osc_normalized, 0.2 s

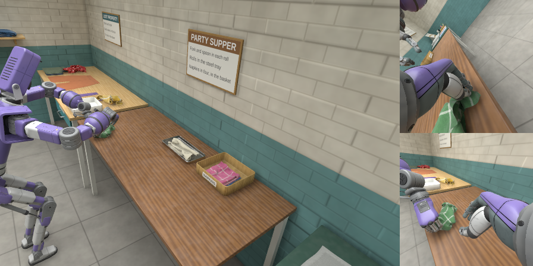R 561 -200 174, -10 51 -86, 87 46 17, 26, tips 15 26 124, 21 67 126, 4 68 125, -13 68 122. L 520 -59 33, 20 -8 -98, 19 98 -4, 0, tips 14 -39 124, 23 -47 125, 4 -49 126, -12 -47 121. Base. Camera -122 -1666 937, 66 59 -46, 70 -71 7

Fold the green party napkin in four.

[0.000, 0.000, 0.000, 0.000, 0.000, 0.000, 0.44, 0.000, 0.000, 0.000, 0.000, 0.000, 0.000, 0.000, 0.000, 0.000, 0.000, 0.000, 0.000, 0.005, -0.005, 0.109, -0.025, -0.005, 0.057, 1.00, -0.001, 0.010, 0.003, 0.000, 0.000, 0.000, 0.000, 0.000, 0.000, 0.000, 0.000, 0.000, 0.000, 0.000, 0.000]
